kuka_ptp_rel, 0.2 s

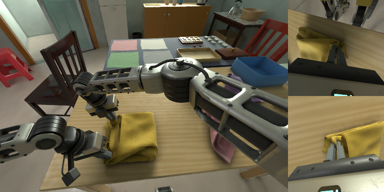R joints 82 -17 -104 55 -93 88 75, 421 99 794, 0 -23 -97, -1 -97 23, 7. L joints 48 60 -77 136 66 -64 72, 268 110 793, -1 -42 -91, 0 91 -42, 7. Torso joints 359. Base. Head -6 46. Camera 120 -8 1234, 69 -7 -72, -10 -99 0

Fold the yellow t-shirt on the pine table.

R: PTP_REL {A1 0.02, A2 0.01, A3 0.01, A4 0.06, A5 0.01, A6 0.02, A7 0.05}
R: GRIP(20.2)
L: PTP_REL {A1 0.09, A2 0.26, A3 0.12, A4 0.16, A5 0.21, A6 0.00, A7 -0.09}
L: GRIP(19.8)
